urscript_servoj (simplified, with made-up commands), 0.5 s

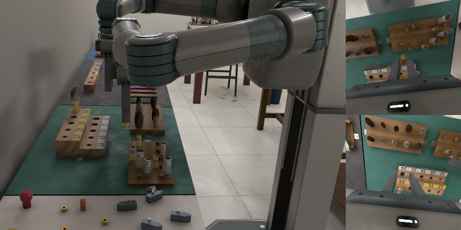R joints 92 30 -94 105 -90 87 -106, 587 -113 153, 1 0 -100, -1 100 0, 42. L joints 82 29 -87 114 -96 92 -95, 521 87 114, -1 -1 -100, -1 100 -1, 20. Torso joints 675. Base. Camera 489 1169 522, -10 -93 -34, -100 8 5
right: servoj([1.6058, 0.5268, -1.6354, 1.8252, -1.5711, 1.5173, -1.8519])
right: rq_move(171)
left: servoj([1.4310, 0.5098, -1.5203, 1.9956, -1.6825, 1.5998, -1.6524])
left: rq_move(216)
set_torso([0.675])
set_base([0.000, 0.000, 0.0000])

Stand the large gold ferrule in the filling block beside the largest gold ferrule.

right: servoj([1.5640, 0.5873, -1.6878, 2.1478, -1.6476, 1.4758, -1.5845])
left: servoj([1.4711, 0.2609, -1.5116, 1.4672, -1.6735, 1.5929, -1.9311])
left: rq_move(254)
set_torso([0.673])
set_base([0.000, 0.000, -0.0002])
